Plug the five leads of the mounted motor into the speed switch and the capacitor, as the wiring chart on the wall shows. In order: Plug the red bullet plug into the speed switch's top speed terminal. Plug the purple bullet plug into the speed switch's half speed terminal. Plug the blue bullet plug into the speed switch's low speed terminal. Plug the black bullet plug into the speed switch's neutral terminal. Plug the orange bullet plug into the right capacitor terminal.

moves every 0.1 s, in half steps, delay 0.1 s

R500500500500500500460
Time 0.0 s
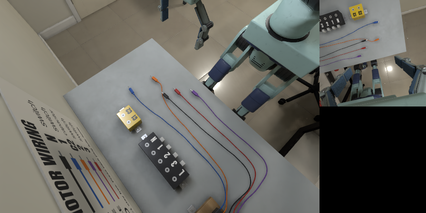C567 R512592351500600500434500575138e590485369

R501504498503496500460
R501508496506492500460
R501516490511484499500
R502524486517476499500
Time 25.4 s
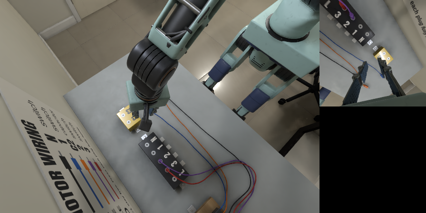C567 R482627300483598509405485474038e551512345

R475510547535486511500
R477512546535486511500
R478514544535488511500
R478516544536488510500
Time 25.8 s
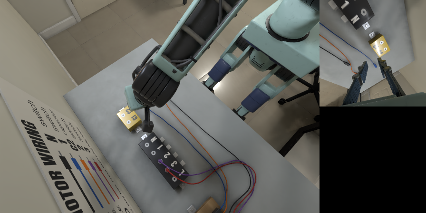C567 R477630311473591531409486461038e552516337

R478520544535488509500
R478522544533488510500
R479522543535488511500
R481526541535486511500
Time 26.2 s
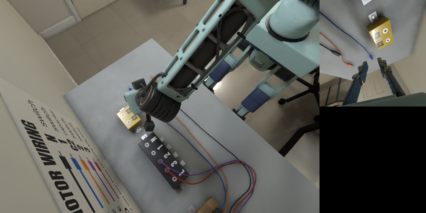C567 R472634320463578550414491450038e552523329

R482530537533486510500
R484532537531488510500
R488528526525492508500
R493518518517494504500
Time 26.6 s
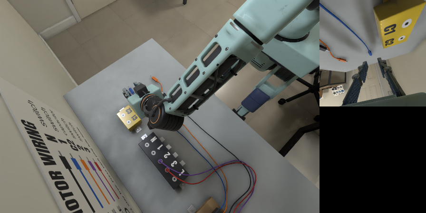C567 R468640329453562563419498441038e553533319

R496508507
hold
R500500500
hold
R500502500500500500492
R497512503
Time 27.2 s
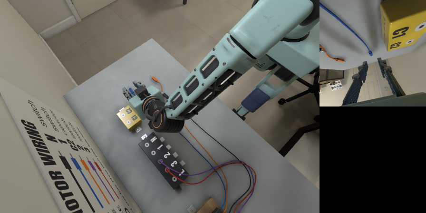C567 R468642330451558565421500439038e553537317

R496524505
R496532505500502500500
R496534502
R499526502
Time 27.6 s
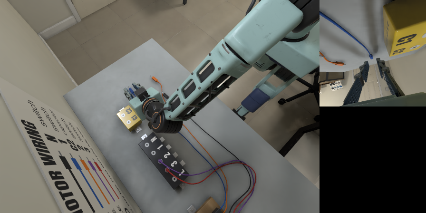C567 R467647331451558566420500440030e551541316

R500516500
R501506498
hold
hold
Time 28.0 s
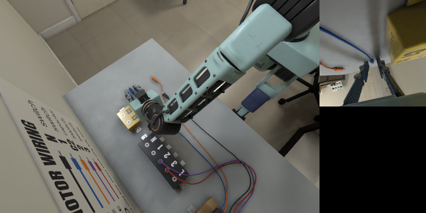C567 R467650331451557566420500440029e550544315

R501504498500500500471
hold
hold
hold
R499502502
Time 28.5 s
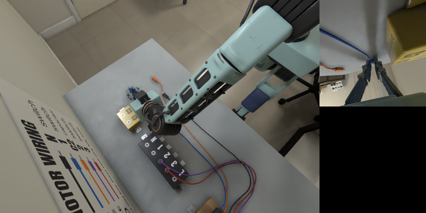C567 R467650331451557566420500440012e551544315

hold
R499500502
R500488500496500499500
R500476500491502498500
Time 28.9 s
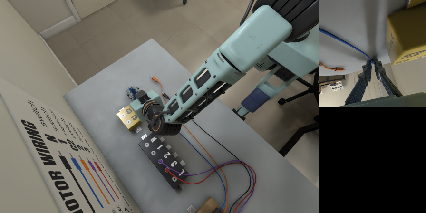C567 R467650331451557566420500440011e550544315

R502464501481508494500
R502464501472512489500
R500466500471510491500
R501476498478508495500
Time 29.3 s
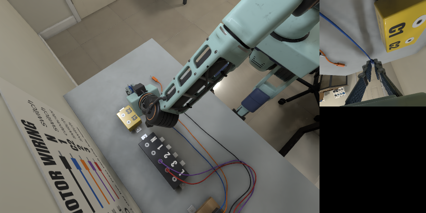C567 R467644331456567560417496444011e550534322

R500486497487506497500
hold
R499500502
hold
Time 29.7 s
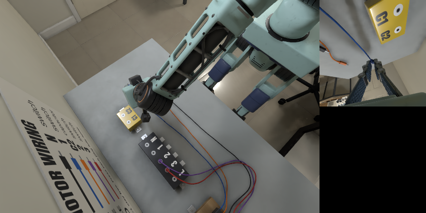C567 R467640331461575554415492448011e549528328

hold
R504492493494502498500
R507482480487504497500
R511468465477508493500
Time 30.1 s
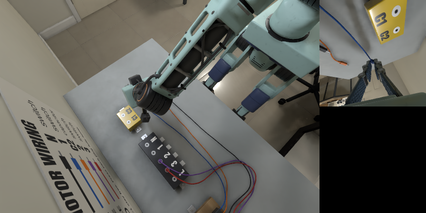C567 R467639329462577552414492450011e549527328

R516464453471510491500
R519464447467512490500
R520470446465514489500
R521476444464514490500
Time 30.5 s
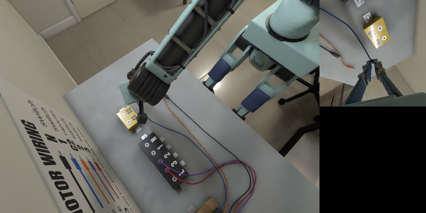C567 R471632319471589536410487459011e550520335

R522480443464512490500
R522484440462512489500
R521488442464512487500
R521490444465512489500
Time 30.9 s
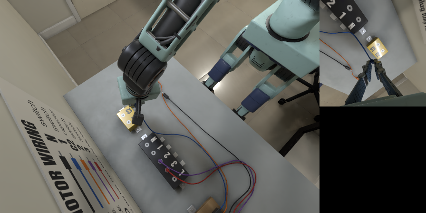C567 R476628307481597514405485472011e549515343

R522494443464514490500
R523498446464514490500
R523500446464512490500
R523502446464512490500
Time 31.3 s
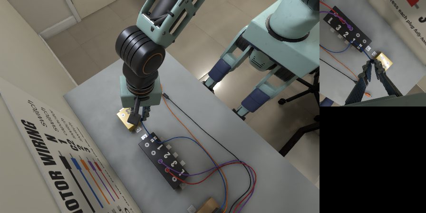C567 R481626295488599489402487485011e548513350

R526506446462512489500
R524510447465512489500
R524514447464512490500
R524518447464512490500
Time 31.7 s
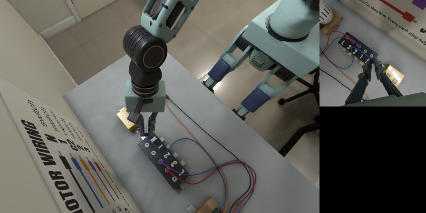C567 R486627283494593464400492497011e545514358

R523520451467512490500
R518518463474510491500
R512514476481506494500
R506508490
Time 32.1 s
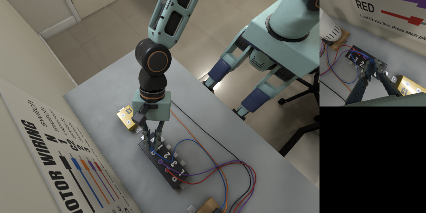C567 R490631273496584445400499507011e538519366

hold
hold
hold
R498508499
R498514499
